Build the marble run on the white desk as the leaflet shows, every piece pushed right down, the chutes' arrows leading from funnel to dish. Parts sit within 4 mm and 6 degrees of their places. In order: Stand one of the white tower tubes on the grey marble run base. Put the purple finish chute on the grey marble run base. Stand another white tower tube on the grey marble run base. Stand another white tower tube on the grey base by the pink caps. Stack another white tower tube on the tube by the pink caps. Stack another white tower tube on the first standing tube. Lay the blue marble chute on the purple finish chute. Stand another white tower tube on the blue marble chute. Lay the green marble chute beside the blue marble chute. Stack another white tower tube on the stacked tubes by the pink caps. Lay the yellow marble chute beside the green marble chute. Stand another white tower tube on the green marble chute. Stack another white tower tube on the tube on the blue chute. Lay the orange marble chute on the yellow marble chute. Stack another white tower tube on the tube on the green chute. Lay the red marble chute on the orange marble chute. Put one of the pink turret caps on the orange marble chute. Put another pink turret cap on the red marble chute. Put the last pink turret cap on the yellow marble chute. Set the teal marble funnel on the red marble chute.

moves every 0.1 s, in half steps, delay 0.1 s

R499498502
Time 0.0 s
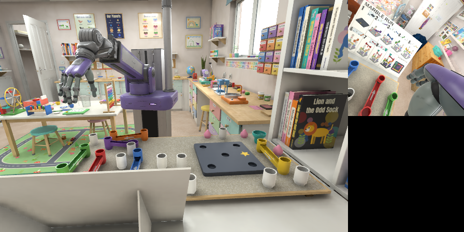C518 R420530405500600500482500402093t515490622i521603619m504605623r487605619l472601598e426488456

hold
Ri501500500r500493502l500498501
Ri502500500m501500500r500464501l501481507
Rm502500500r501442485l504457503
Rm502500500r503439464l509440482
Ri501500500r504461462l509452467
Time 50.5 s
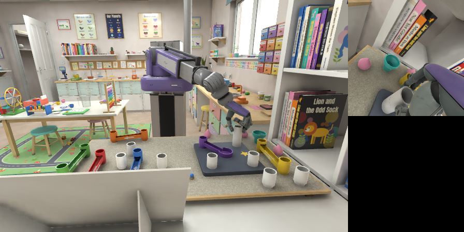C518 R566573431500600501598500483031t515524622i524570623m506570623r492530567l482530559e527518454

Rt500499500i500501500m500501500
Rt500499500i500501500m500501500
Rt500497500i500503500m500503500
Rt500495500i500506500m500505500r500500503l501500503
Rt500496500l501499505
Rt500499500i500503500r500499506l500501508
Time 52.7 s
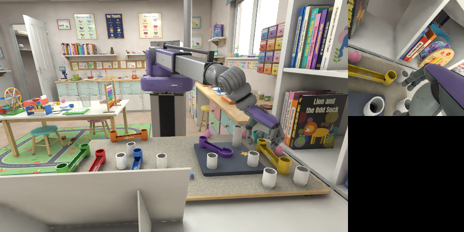C518 R570568382500600501590501456050t514515622i524579623m506580623r491531579l482532570e534514413

R502544451496508499500
R501540475498506499500
R500528494
R498514501
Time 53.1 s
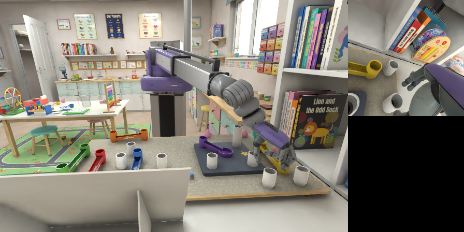C518 R571576370500600501587500450050t514515622i524579623m506580623r491531579l482532570e536522403

R497504503
hold
hold
R499496502
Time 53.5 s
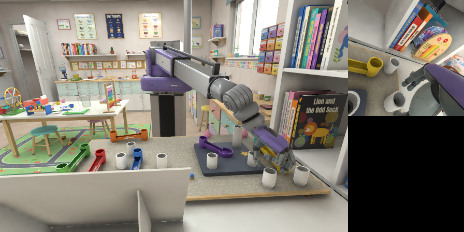C518 R571579370500600500586500450050t514515622i524579623m506580623r491531579l482532570e536524404

hold
R499496502
R499496502
hold
R499496502
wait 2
R499510504
R499522504t501502500i500504500m500497500
R499526502t501504500i500501500
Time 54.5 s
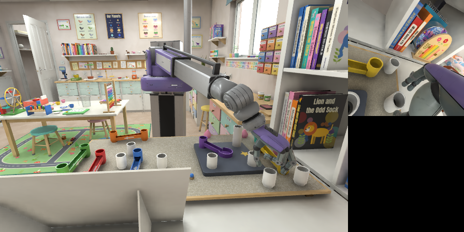C518 R571579370500600500586500450050t514515622i524579623m506580623r491531579l482532570e536524404

R498524501t500505500i500499500m500495500
R498520501t500507500i500494500m500494500
R499512502t500509500i500494500m500494500
R499504502i500495500m500494500
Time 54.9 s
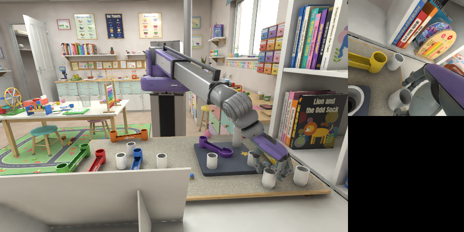C518 R571585370500600500586500450042t515520622i524579624m506575623r491531579l482532570e536530404

Rt500502500i500495500
Rt500497500i500493500m500499500
Rt501509498i499490499m500493498r500500498l500500499
Rt502520493i498488497m500489496r500499496l501499496
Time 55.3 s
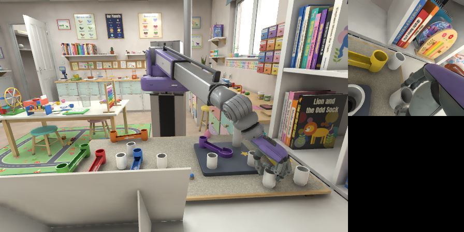C518 R571586370500600500586500450033t515523622i524572624m506571624r491531579l482532570e536530404

Rm500491497l502499496
Rt501512497i499495499m500496499r500499496l502499496
Rt500510497r500499496l501500496
R499494502t500511497i499493499m500494498r500499496l501499496
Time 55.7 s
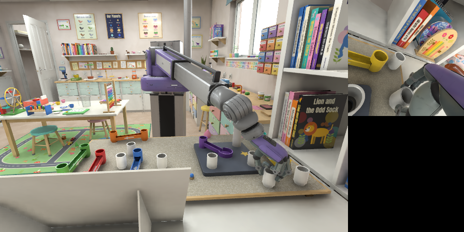C518 R571586370500600500586500450029t516525622i524570623m506569623r492530575l483531566e536530404

R499482502m500494498r500499496l501499496
R498468506t500510498i500494499m500495498r500499496l501500496
R497452518
R495442532r500499496l500500497
